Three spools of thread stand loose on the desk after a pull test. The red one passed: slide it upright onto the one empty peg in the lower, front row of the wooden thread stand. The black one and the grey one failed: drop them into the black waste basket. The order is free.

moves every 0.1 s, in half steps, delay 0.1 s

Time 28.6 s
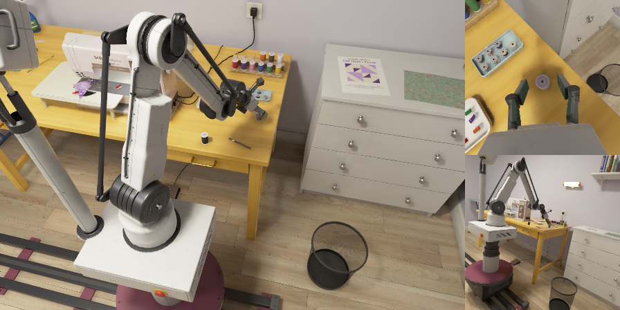C549 R527742521544579543570500428063e456605428

hold
R500500500500500500460
R500500500500500500460
R500500500500500500460
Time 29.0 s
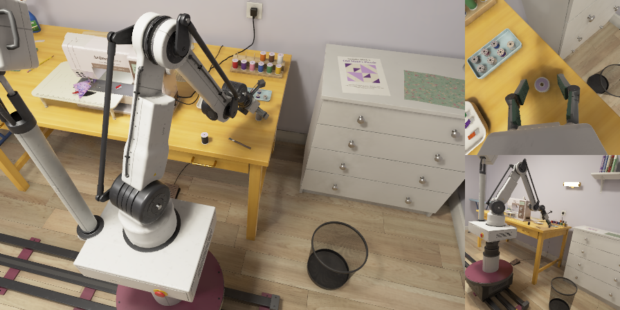C549 R528744522544579543570500428062e458606430

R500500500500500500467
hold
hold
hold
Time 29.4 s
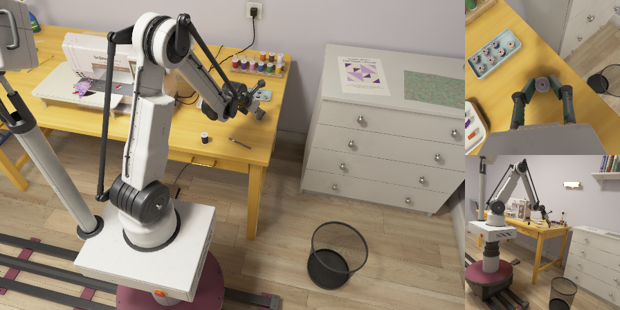C549 R528744522544579543570500428030e458606430

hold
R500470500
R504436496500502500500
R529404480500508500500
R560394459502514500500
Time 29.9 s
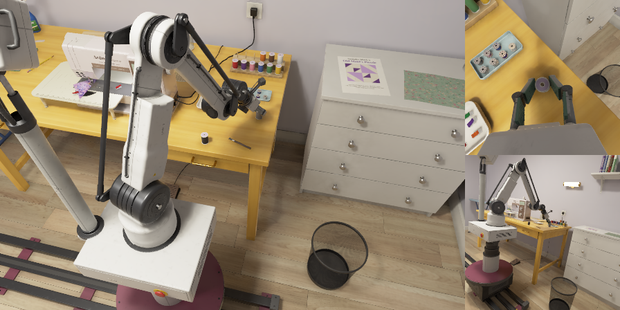C549 R528740522544579542570500428030e456605427

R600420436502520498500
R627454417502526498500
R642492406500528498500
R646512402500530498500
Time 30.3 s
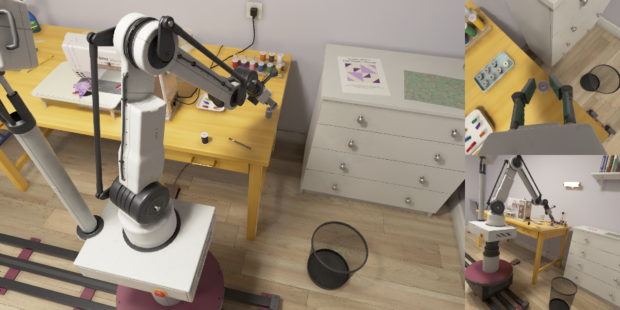C549 R541726513548579539562501422030e452600416

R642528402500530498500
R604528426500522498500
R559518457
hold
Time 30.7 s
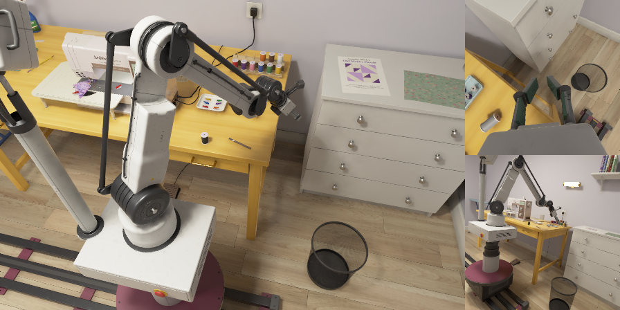C549 R564729498553579531549501413021e461603416

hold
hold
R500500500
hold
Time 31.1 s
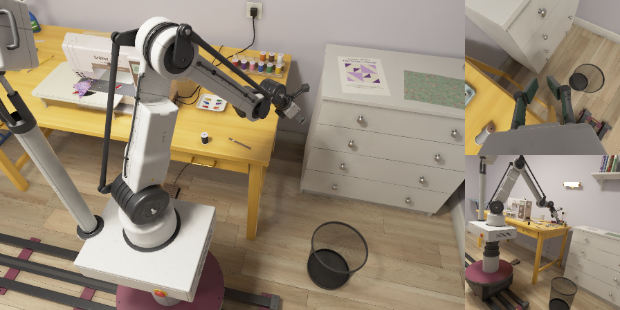C549 R566730496554578530548500412021e463603417

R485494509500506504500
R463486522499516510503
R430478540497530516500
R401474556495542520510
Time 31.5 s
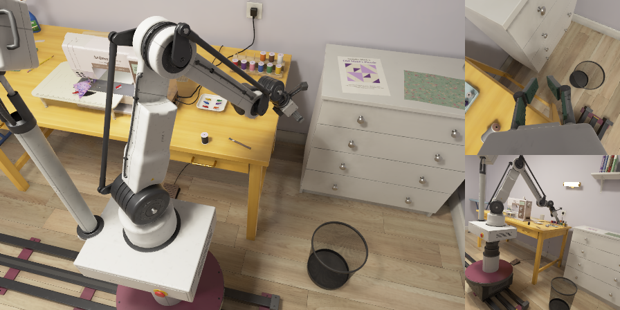C549 R563728498553580527543502410024e461603417

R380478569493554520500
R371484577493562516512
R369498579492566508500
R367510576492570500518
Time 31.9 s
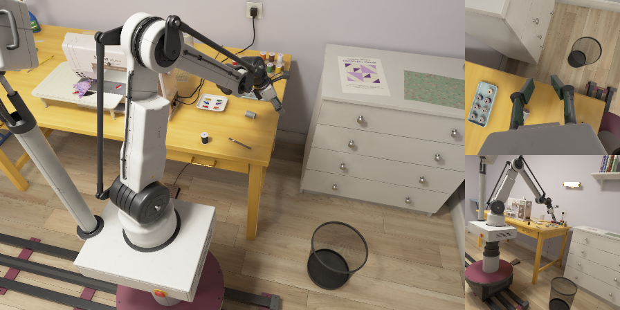C549 R544725509550586508514501401042e454602420

R371524575494568494500
R378536571497566488513
R398538560499556486500
R423536546499542486500
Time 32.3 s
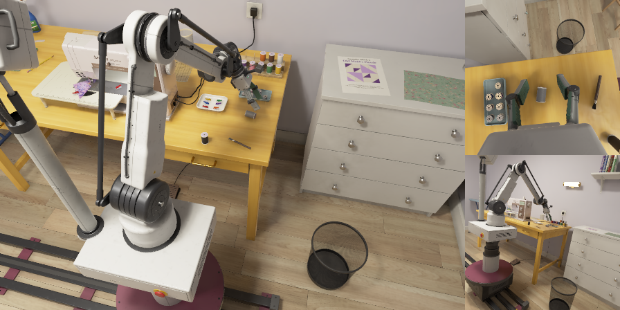C549 R523729521553584486476499403062e451606435

R452524527499526490500
hold
hold
hold
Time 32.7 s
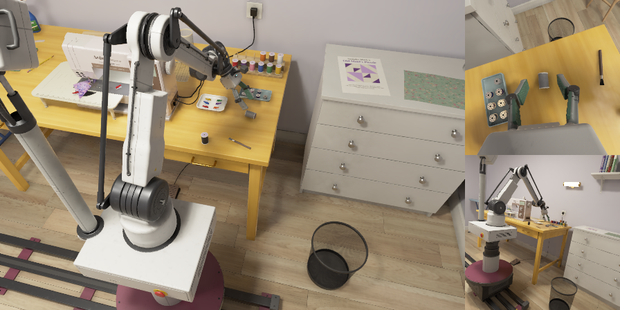C549 R515733526555581477461500408062e449612445

R500500500
hold
R502508500500502500500
R510534499500504500500
R518558497500506500500
R520570495
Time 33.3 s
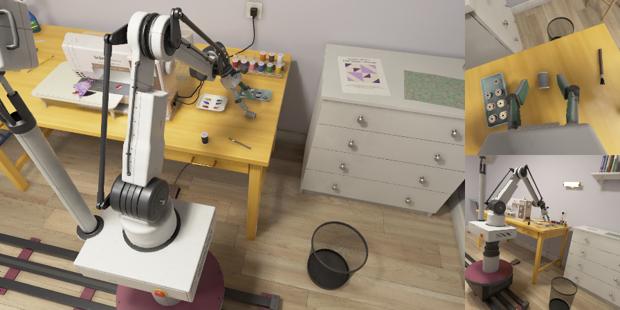C549 R515734526554581476460500408062e450613446

R516568495500504500500
R510558497
R506546496
R504526498
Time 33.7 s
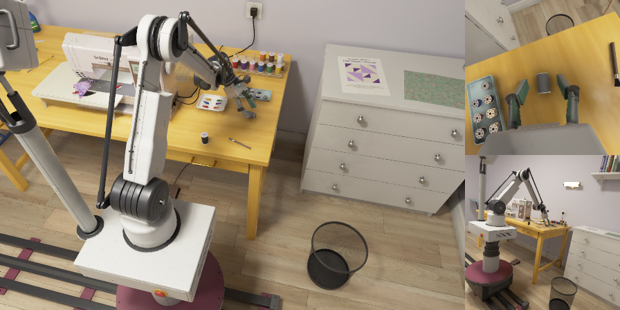C549 R518745525554581475458500409062e453618453

hold
hold
R500500500500500502460
hold
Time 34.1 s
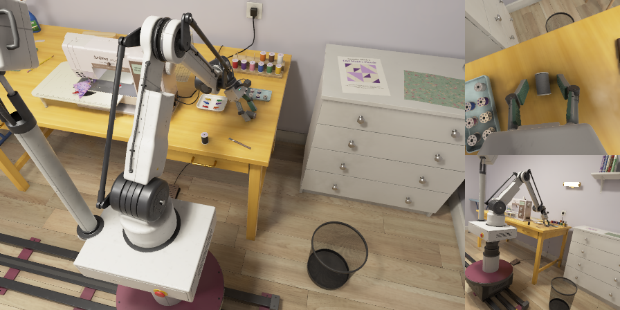C549 R518749525554581475458500409062e454619455

hold
hold
hold
hold
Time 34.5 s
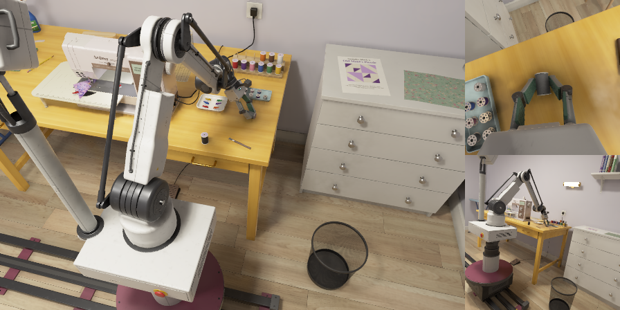C549 R518749525553581475458500409028e454619455

hold
hold
R500470500500500500490
R502436498
R515394491502496502500
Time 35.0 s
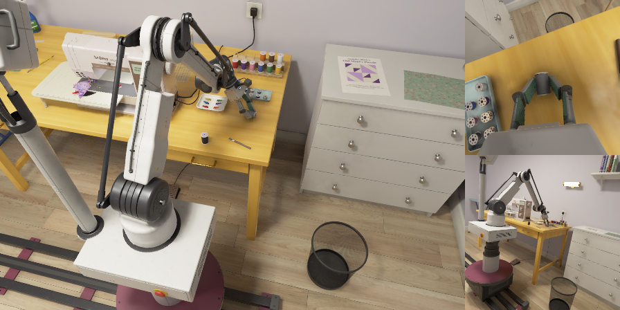C549 R518746525553581475458500409028e454619454

R533374478502490504500
R571392454501478510500
R606428434501466512500
R633470418503460512500
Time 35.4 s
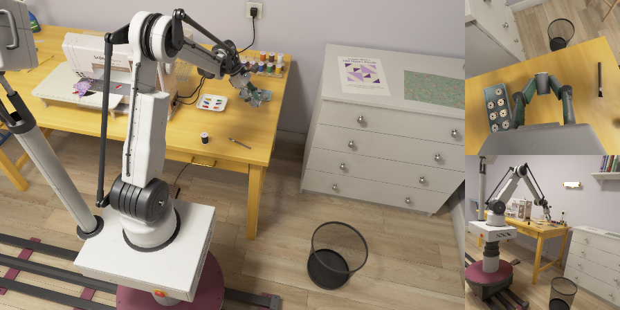C549 R525728521551583479464498407028e452610441

R641494410505458510500
R644514406506458506500
R642526406506460502500
R640538406504464496500
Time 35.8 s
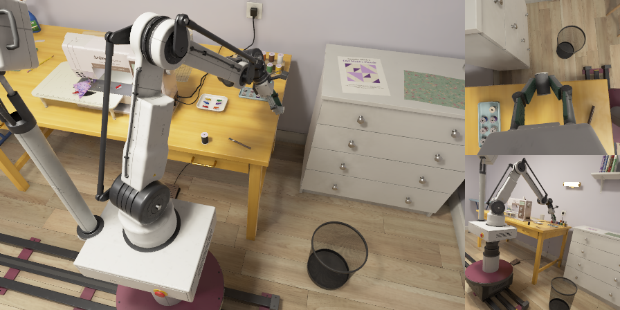C549 R548727506549587493488499401028e457605428

R638548406504468494500
R634560406504472492500
R628570407503476490500
R621582409503478488500
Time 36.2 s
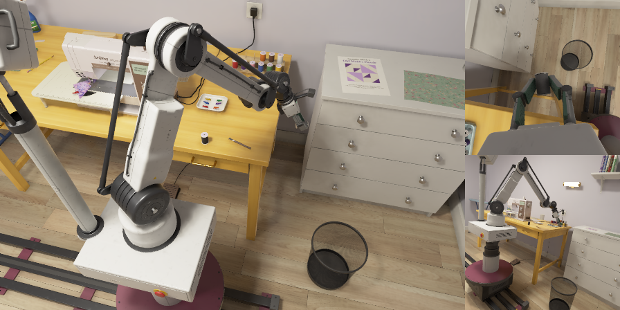C549 R571735491551586505506502400028e467606423

R615592411501482488500
R607602412501486490500
R599610414499490490500
R593620417498494492500
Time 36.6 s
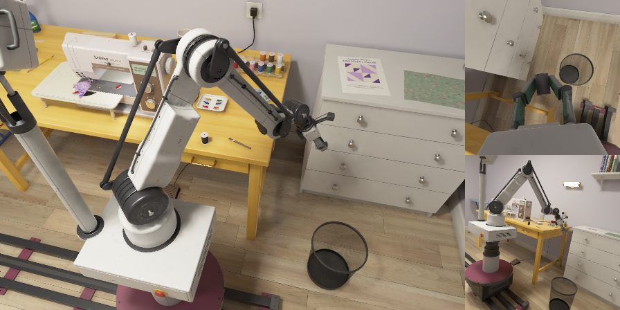C549 R590751476556582512517502401028e483614423

R587628421498498492500
R579634424498500494500
R570640428498502494500
R564644430498504496500
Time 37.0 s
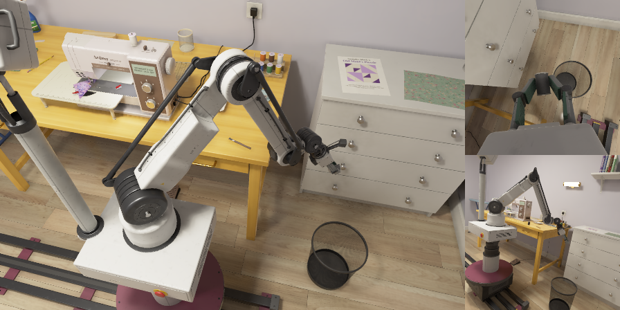C549 R605772463560579512519501402028e502628424

R558648433498506498500
R554652437500508500500
R550654439500510500500
R546656441500510502500
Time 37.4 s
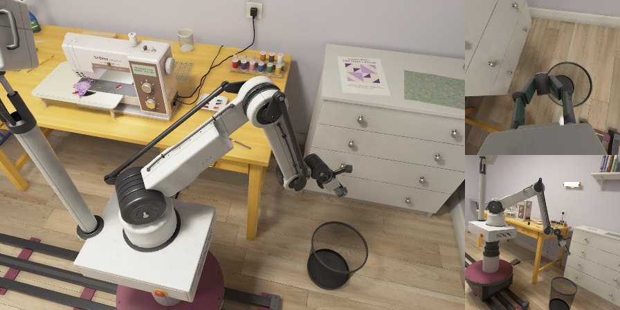C549 R615797452561578510516500401028e519648424

R544656440500510502500
R541654442500510502500
R541646444500510500500
R535620454498508500500
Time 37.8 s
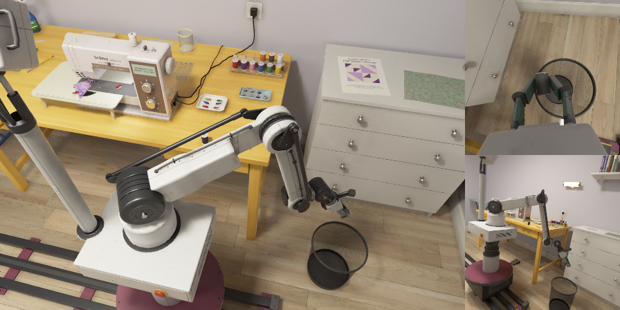C549 R622823442562578507510501401028e531672422

R524590465498506502500
R513552481
hold
R502508496
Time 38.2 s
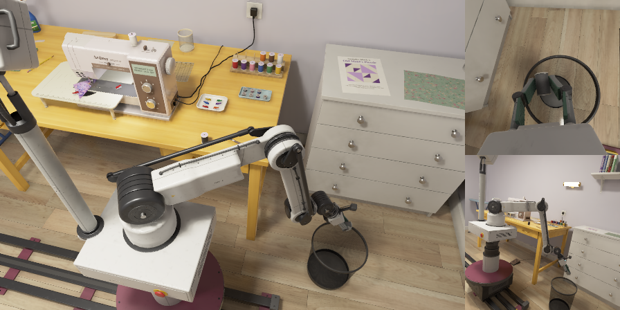C549 R626838437561579504507500400028e536689419

hold
hold
hold
R500494500500500500534
R498488502
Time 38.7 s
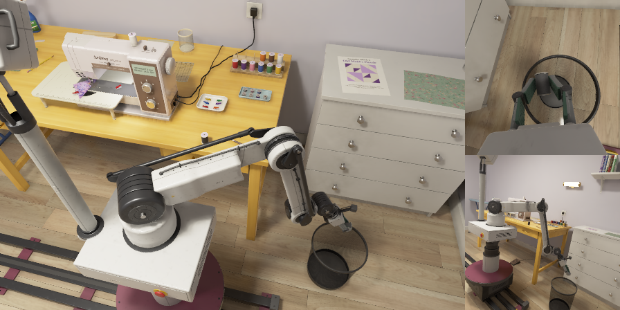C549 R626838436561579504507500400028e537690419

R486466505
R469442510500498498500
R447408517500496498500
R433384520500494500500
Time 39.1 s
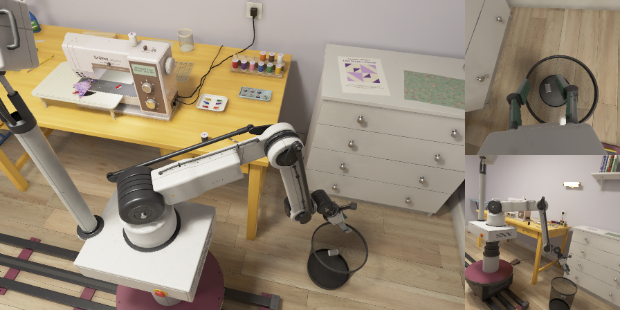C549 R625834437561579504507500400062e536685420

R424366526500494500500
R420358527500492500500
R418356527500492500500
R416356525500492500500
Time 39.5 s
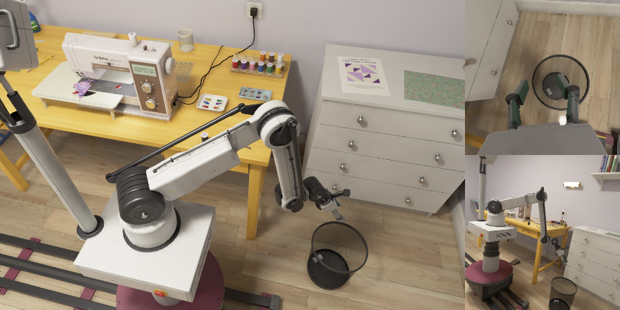C549 R613813441561579506510500401062e528664421

R416358527502492500500
R416358525502492498500
R416358527500492498500
R416356527500490498500
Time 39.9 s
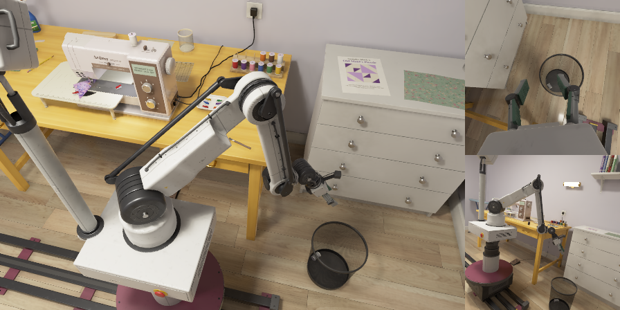C549 R599789445561579509515500401062e514640421

R416356527500490500500
R416356527500490500500
R416356527500490500500
R414358527500490498500
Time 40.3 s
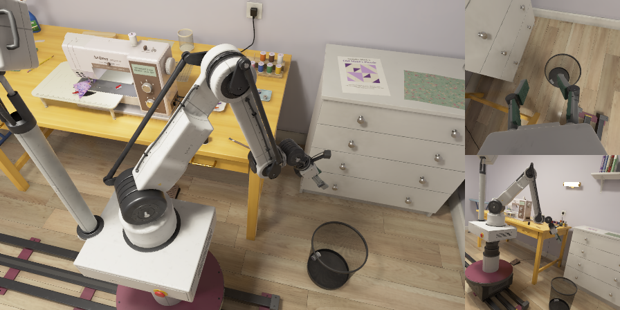C549 R585765450560579512520500402062e493619417

R408366529500492498500
R396376534500494500500
R382392539
R369410542500500502500
